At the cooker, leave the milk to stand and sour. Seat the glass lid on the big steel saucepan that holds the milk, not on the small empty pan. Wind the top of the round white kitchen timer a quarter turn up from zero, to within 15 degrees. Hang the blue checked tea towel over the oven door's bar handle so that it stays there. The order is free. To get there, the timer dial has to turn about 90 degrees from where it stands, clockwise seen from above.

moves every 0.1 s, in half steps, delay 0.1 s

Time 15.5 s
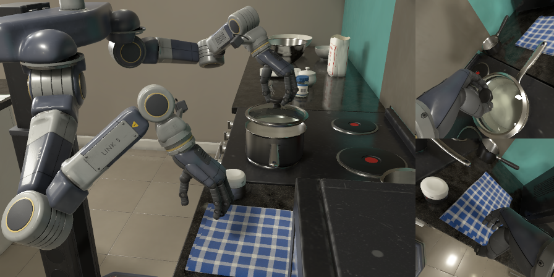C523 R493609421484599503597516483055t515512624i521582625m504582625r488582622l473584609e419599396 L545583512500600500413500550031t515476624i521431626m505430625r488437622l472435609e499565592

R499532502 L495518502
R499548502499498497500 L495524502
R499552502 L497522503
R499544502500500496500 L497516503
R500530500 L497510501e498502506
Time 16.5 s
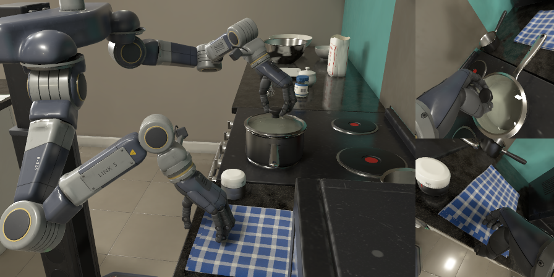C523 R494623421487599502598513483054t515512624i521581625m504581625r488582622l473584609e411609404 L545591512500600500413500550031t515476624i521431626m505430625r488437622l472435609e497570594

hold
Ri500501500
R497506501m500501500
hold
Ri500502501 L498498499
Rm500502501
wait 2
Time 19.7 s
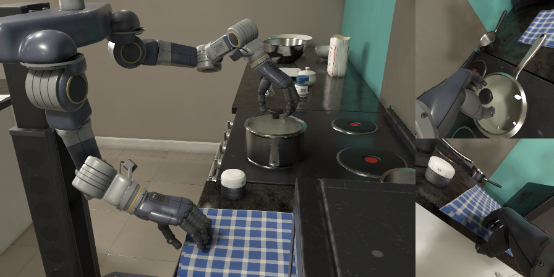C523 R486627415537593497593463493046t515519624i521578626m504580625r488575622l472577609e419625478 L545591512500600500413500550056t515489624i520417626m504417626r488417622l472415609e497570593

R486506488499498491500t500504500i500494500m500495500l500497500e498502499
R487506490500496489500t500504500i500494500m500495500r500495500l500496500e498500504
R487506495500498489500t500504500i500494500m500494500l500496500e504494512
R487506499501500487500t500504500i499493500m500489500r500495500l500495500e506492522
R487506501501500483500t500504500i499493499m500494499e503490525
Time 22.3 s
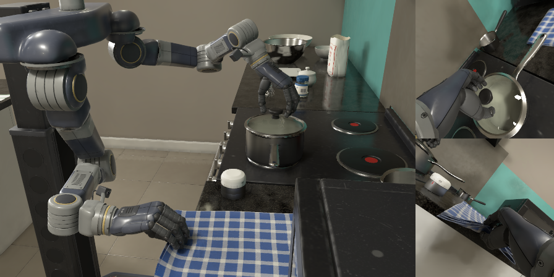C523 R480626414570571495571430496000t517547621i521563626m504561624r487556622l472558609e418621488 L545591512500600500413500550056t515489624i520417626m504417626r488417622l472415609e497570593

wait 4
R496496498 L498492499
R496482498e499484497 L498478499e500482500
R498466499e499466497 L498462499e500466500
R498452499t502522488e499458497 L496450500e500456500
R498450499m500493498e499460497 L496450500e500456500
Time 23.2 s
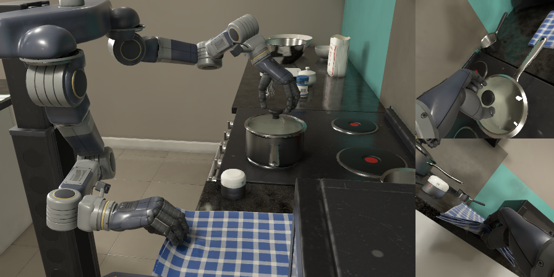C523 R480621414570571495571430496000t517547621i521562626m504560624r487555622l473557609e418616488 L545585512500600500413500550056t515489624i520417626m504417626r488417622l472415609e497563593

R498454499e499460497 L498456499e500458500
R497458501e500460500 L498458499e500460500
R497460501t502523488e500460500 L498460499e500462500
R498464499l500499500e500460500 L498462499e500464500
R498474499e499458502 L497474501e497468501
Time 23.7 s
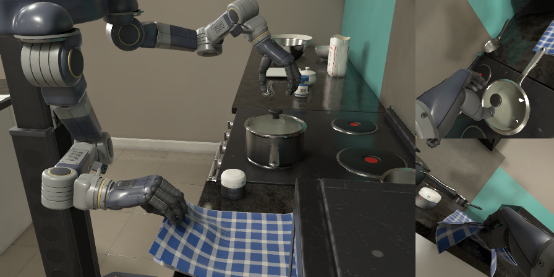C523 R480609414570571495571430496000t517547621i521562626m504560624r487555622l473557609e418605488 L545573512500600500413500550056t515489624i520417626m504417626r488417622l472415609e497552593

Rt502523487i498476491m501493497r500499500 L497488501
hold
hold
R498496499 L498498499
Rr500499500l500499500
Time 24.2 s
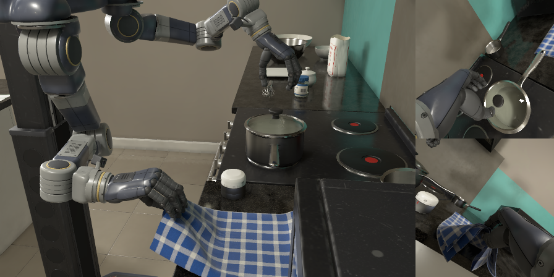C523 R480607414570571495571430496000t516548621i518562626m504559624r487554622l472556609e418602488 L545571512500600500413500550056t515489624i520417626m504417626r488417622l472415609e497550593

Rm500493497
hold
Rt504524487
Rm501493497
Rt504524487
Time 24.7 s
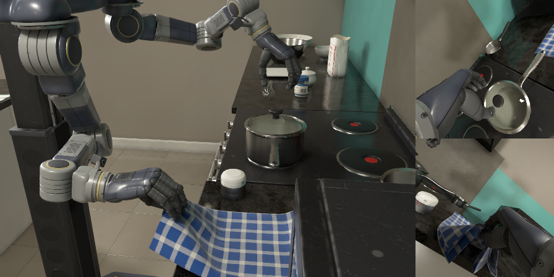C523 R480606414570571495571430496000t515548621i517562626m503559624r487554622l472555609e418602488 L545571512500600500413500550056t515489624i520417626m504417626r488417622l472415609e497550593

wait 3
Ri502475490
hold
Le500530485
Le499560465
Le498570454
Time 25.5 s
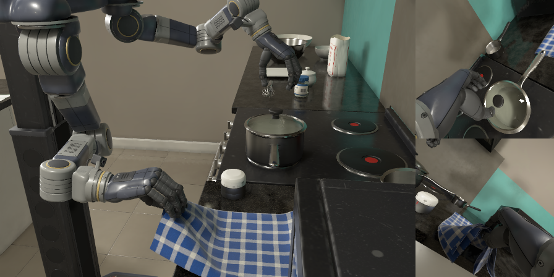C523 R480606414570571495571430496000t515548621i516563626m503559624r487554622l472555609e418601488 L545571512500600500413500550056t515489624i520417626m504417626r488417622l472415609e497556590

L498498499e496568446
Le494564441
Le492558440
Le490550440
Le489544437
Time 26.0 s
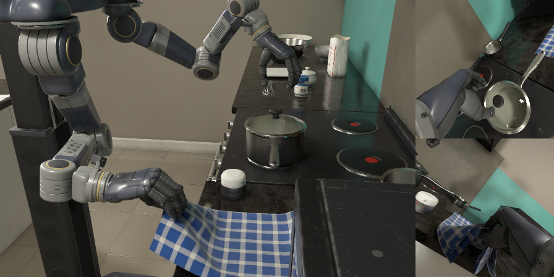C523 R480606414570571495571430496000t515548621i516563626m503559624r487554622l472555609e418602488 L545571512500600500413500550056t515489624i520417626m504417626r488417622l472415609e495573574

Le488540436
Le486534436
Le484528435
Le484522435
Le485518437
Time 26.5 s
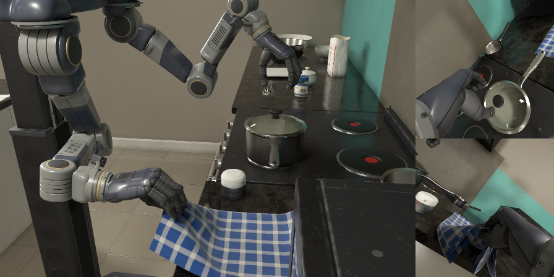C523 R480606414570571495571430496000t515548621i516563626m503559624r487554622l472555609e418601488 L545571512500600500413500550056t515489624i520417626m504417626r488417622l472415609e490582557

Le483514437
Le481510436
Le481506436
Le481502436
R497492501 L492500503t500506500i501494500m500494500r500494500l500494500e481504451
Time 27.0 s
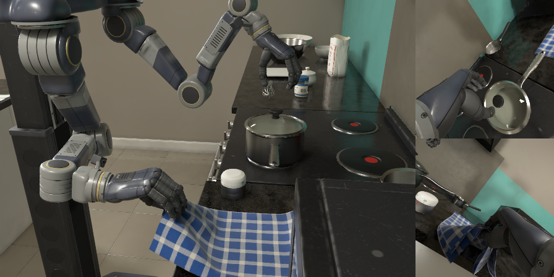C523 R480606414570571495571430496000t515548621i516563626m503559624r487554622l472555609e418602488 L545571512500600500413500550056t515489624i520417626m504417626r488417622l472415609e485584539

R499472502501502507500 L477506514499500497500t500514500i501486500m500486500r500486500l500488497e481516488
R500450504501502518500 L457512530498502495500t501521499i500479499m500479500r500478500l500483494
R501424507502502527500 L440518546496502494500t501518498i500484498m500483499r500485500
R502410505502504531500 L429522551494504493500r500492499l500493496
R501414503503504529500 L431520547496504494500r500496500
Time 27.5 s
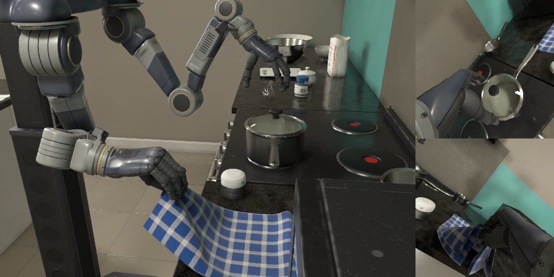C523 R480592415555583495583445493000t515548621i516562626m503559624r487554622l472555609e414606476 L533575521505600497414506551096t515511623i521398625m504395625r488396622l473399604e476593541

R501422503504504526500 L437518543496504494500t500501500
R501428503505504524500 L443518539496504494500r500499500
R503430503503504523500 L444520540498502495500
R503432503503504523500 L444518540498502495500
R503432503503504523500 L444518540497504497500
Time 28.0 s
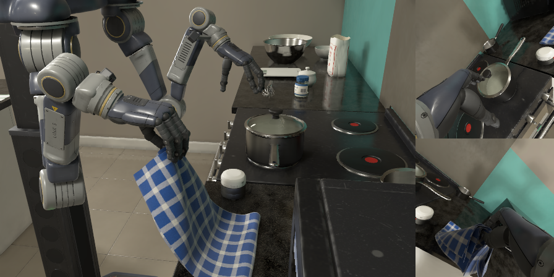C523 R481572416534594496593466489000t515547621i516562626m503559624r487554622l472555609e415605429 L518580532511599493416513553096t515512623i521398626m504394625r488394622l473398604e462602548

R502430505503504523500 L444518540497502497500
R502430505503502523500e538384356 L444518540495502496500
R502430512503502523500e509360365 L444520542496504494500
R499432523503504523500e498342384 L442526545496504494500
R495434537503504525500e506336412 L440532546496502494500
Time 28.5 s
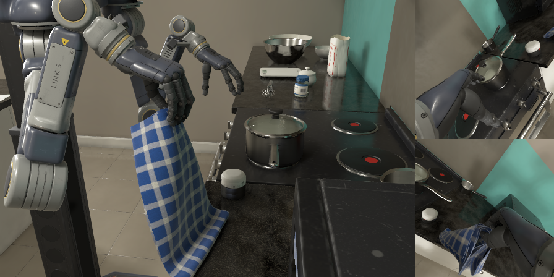C523 R481555418511599499598489485000t515547621i516562626m503559624r487554622l472555609e422571390 L503586543516598489419519555096t515512623i521398626m504394625r488393622l473398604e443608555

R492452562503504519500e507352442 L441544549496502494500
R489476589502502512500e510372465 L442558552496504494500
R486500600e531398489 L444570550494504493500
R485512604 L450578546494504493500e346450486
R489516604502500501500 L456584544496504494500
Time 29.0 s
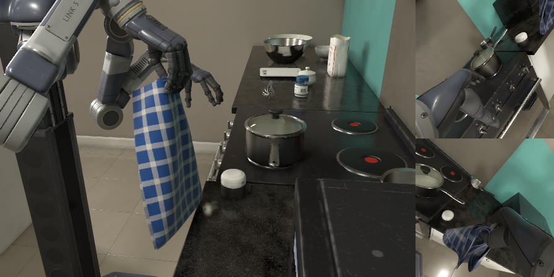C523 R478550441501600499599499484000t515547621i516562626m503559624r487554622l472555609e429539382 L489602556522596484422527556096t515512623i521398626m504394625r488393622l473398604e402603555

R496518602 L457586545496504494500
R504518604 L458584543496502494500
R509516603e616434570 L458584543496502494500e460472486
R509516603e612442586 L456584544496504494500e476482496
R511518604m501493497 L456582544496504494500
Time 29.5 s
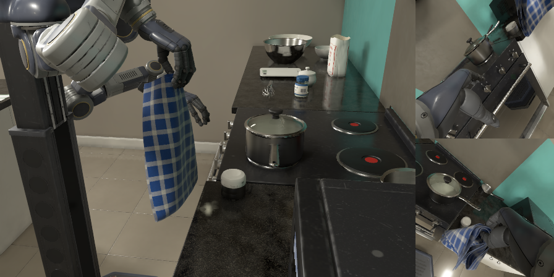C523 R480555468500600500599500484000t515547621i516562626m503559624r487554622l472555609e460520397 L478626568527594479425534557096t515512623i521398626m504394625r488393622l473398604e387593551

R512520602e580444600 L456582542496504494500
R513524599e564450602 L456582542496504494500
R512532596e549454601 L459580541496504494500
R510538595e546472604 L462576538496504494500
R511538593e543494605 L468560530
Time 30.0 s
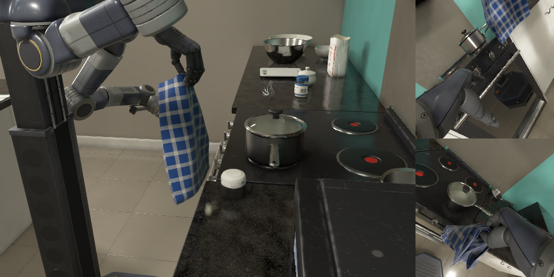C523 R484563495500600500599500483000t515547621i516562626m504559624r487554622l472555609e478507425 L467648579532591474429541557096t515512623i521398626m504394625r488393622l473398604e390596553

R511540593 L478542521499502497500
R511538593 L487522510
R511536593 L495506502
R511532593e514520597
R511528593e505516591
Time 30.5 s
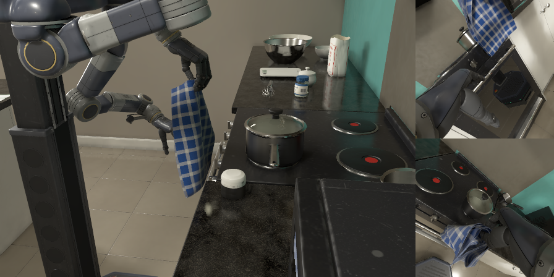C523 R489574522500600500599500483000t515547621i516562626m504559624r487554622l472555609e486512453 L465654582533590473430543558096t515512623i521398626m504394625r488393622l473398604e392597554

R517522583e501518576
R524520568e499520560
R530514552
R532508537
R532504528
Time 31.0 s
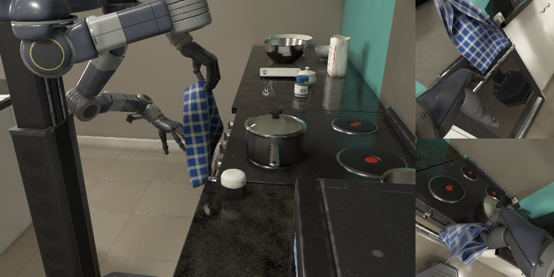C523 R497579540500600500599500484000t515547621i516562626m504559624r487554622l472555609e486517468 L464654582533591473430542558096t515512623i521398626m504394625r488393622l473398604e392597554

R528504520
R517502511
R505498504501500498500
hold
hold
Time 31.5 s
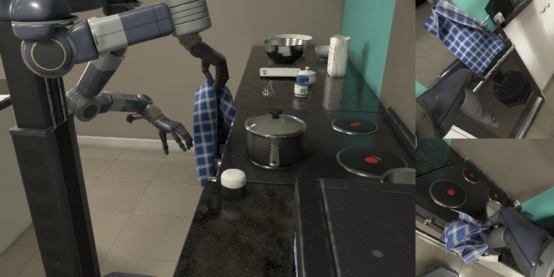C523 R501580543500600500599500484000t515547621i516562626m504559624r487554622l472555609e486518471 L464654582533591473430542558096t515512623i521398626m504394625r488393622l473398604e392597554

hold
hold
R497498497
hold
hold
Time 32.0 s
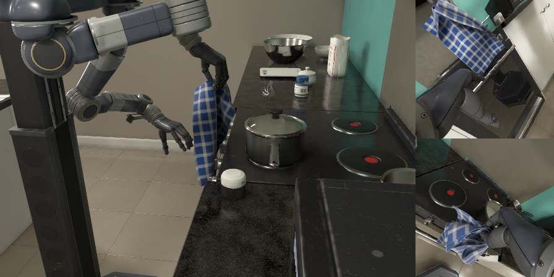C523 R501580543501600500599499484000t515547621i516562626m504559624r487554622l472555609e486518470 L464654582533591473430542558096t515512623i521398626m504394625r488393622l473398604e392597554

hold
hold
hold
hold
hold
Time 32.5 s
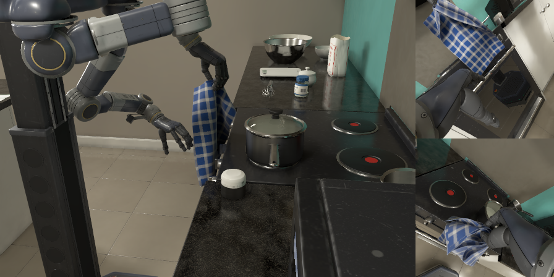C523 R501580543501600500599499484000t515547621i516562626m504559624r487554622l472555609e486518470 L464654582533591473430542558096t515512623i521398626m504394625r488393622l473398604e392597554

hold
hold
hold
hold
hold
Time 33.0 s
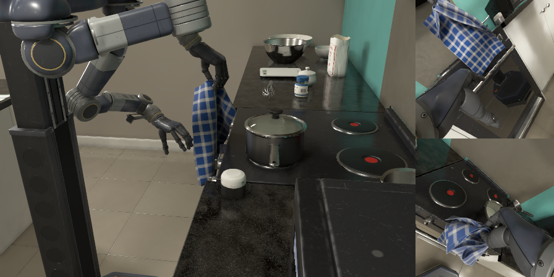C523 R501580543501600500599499484000t515547621i516562626m504559624r487554622l472555609e486518470 L464654582533591473430542558096t515512623i521398626m504394625r488393622l473398604e392597554

hold
hold
hold
hold
hold
hold
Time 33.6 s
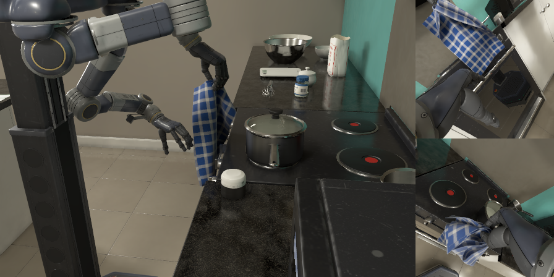C523 R501580543501600500599499484000t515547621i516562626m504559624r487554622l472555609e486518470 L464654582533591473430542558096t515512623i521398626m504394625r488393622l473398604e392597554

hold
hold
hold
hold
hold
hold
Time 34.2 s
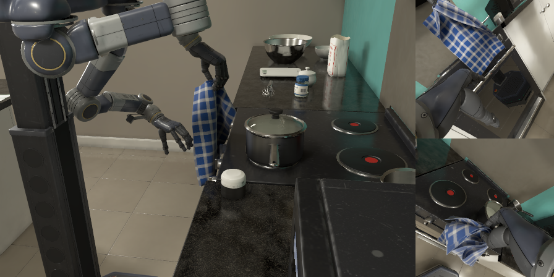C523 R501580543501600500599499484000t515547621i516562626m504559624r487554622l472555609e486518470 L464654582533591473430542558096t515512623i521398626m504394625r488393622l473398604e392597554

hold
hold
hold
hold
hold
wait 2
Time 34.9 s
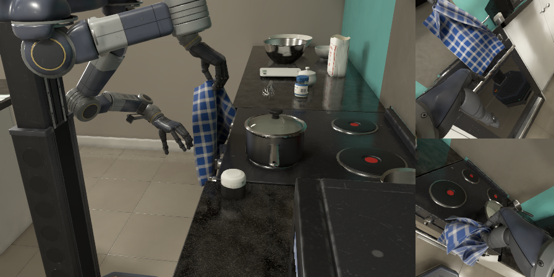C523 R501580543501600500599499484000t515547621i516562626m504559624r487554622l472555609e486518470 L464654582533591473430542558096t515512623i521398626m504394625r488393622l473398604e392597554

hold
hold
hold
hold
hold
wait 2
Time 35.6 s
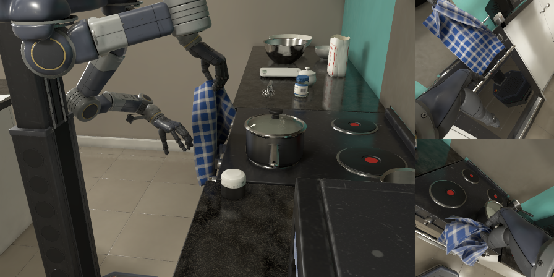C523 R501580543501600500599499484000t515547621i516562626m504559624r487554622l472555609e486518470 L464654582533591473430542558096t515512623i521398626m504394625r488393622l473398604e392597554

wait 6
Le486492514
Le473486523
L497500497e473484523
L496502479e479484504
L496504457e482482482
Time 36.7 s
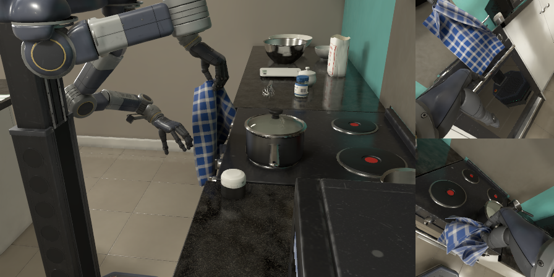C523 R501580543501600500599500484000t515547621i516562626m504559624r487554622l472555609e486518470 L464654582532591473430542558096t515512623i521398626m504394625r488393622l473398604e386594558

L497506434e479480467
L498508421
L508508423
L522506436e488486488
R498498499 L538506455e499500508
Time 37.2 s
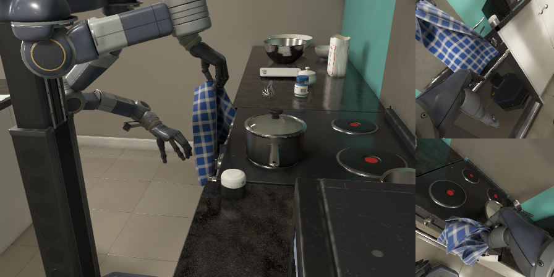C523 R501580543501600500599500484000t515547621i516562626m504559624r487554622l472555609e486518470 L465656563533591473430542558096t515512623i521398626m504394625r488393622l473398604e381589550

L550506473
R496498498500494500500 L553504487
R494498498500488500500 L551502497
R494498498500478500500e501490481 L545502506
R492498499500472500500 L540502512
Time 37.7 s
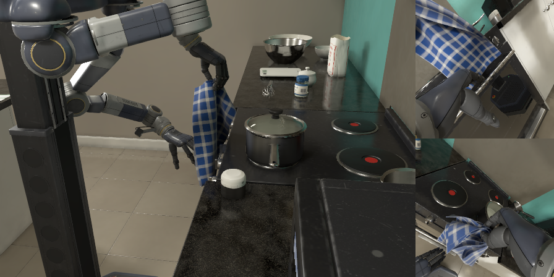C523 R501580543500600500600500490000t515547621i516562626m504559624r487554622l472555609e487517468 L479658559532591473430542558096t515512623i521398626m504394625r488393622l473398604e388595554

R492498499500470500500 L534500516
R492498499502470501500 L528500516
R494498498502476501500 L516500509
R496500498500484500500
R496510498 L498498499
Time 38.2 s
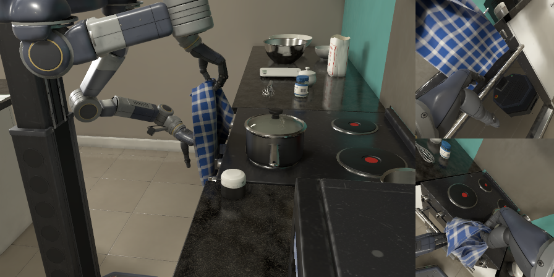C523 R500580543500600500599500516000t516547621i516562626m504559624r487554622l472555609e488518461 L487658562532591473430542558096t515512623i521398626m504394625r488393622l473398604e393599556

R496522498
R498528499e502506501
R499528497
R499528497500500500500
R499528497
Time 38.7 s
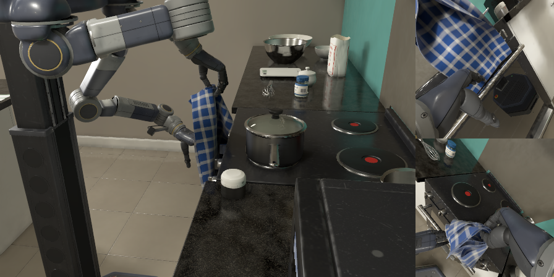C523 R500587543500600500599500517000t516547621i516562626m504559624r487554622l472555609e488521462 L487658562533591473430542558096t515512623i521398626m504394625r488393622l473398604e393598556

R499526497
R499528497500502500500 L498498499
R498530499500508500500
R498534499500514500500
R498540499501520498500e499520523
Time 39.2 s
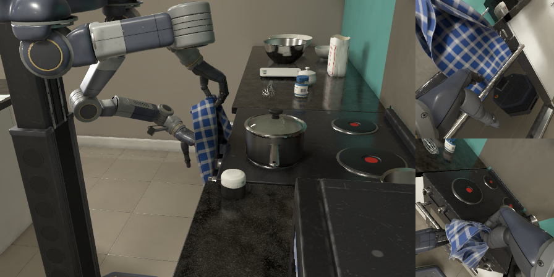C523 R500595543499600500599501513000t516547621i516562626m504559624r487554622l472555609e489526464 L487658562533591473430542558096t515512623i521398626m504394625r488393622l473398604e393598556

R499544497501528498500e497522529
R499546497500530500500e495526533
R499544497500530500500
R499534497500524500500
R496526498500516500500
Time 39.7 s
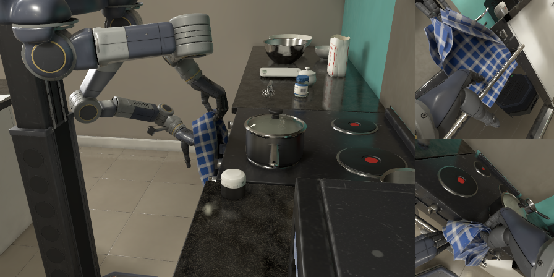C523 R501607543500600500599500488000t516547621i516562626m504559624r487554622l472555609e488534473 L487658562533591473430542558096t515512623i521398626m504394625r488393622l473398604e393599556

R498512499
hold
R499498497
hold
R497498497500502500500
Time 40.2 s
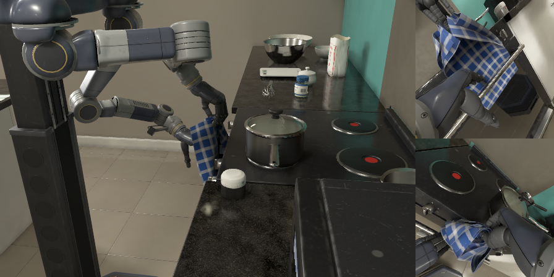C523 R501610543500600500599500483000t516547621i516562626m504559624r487554622l472555609e487535474 L487658562533591473430542558096t515512623i521398626m504394625r488393622l473398604e393599556

hold
hold
R498498499
hold
hold
